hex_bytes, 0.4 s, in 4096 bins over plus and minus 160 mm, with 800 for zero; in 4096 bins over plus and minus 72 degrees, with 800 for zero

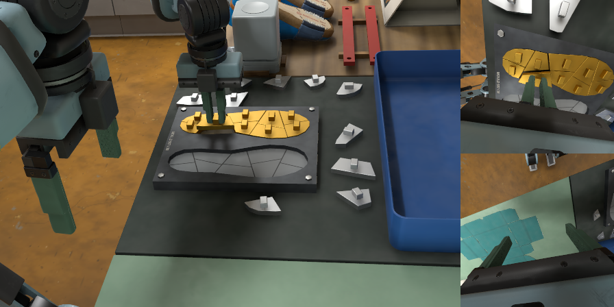R -180 396 500, 0 100 0, 23 0 97, 110. L -82 642 983, 0 100 -1, 99 0 -14, 11. Base. Camera 695, -5 60 80, 100 9 0

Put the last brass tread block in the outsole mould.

8008008008008008000008007FF874800800800FF4800800800
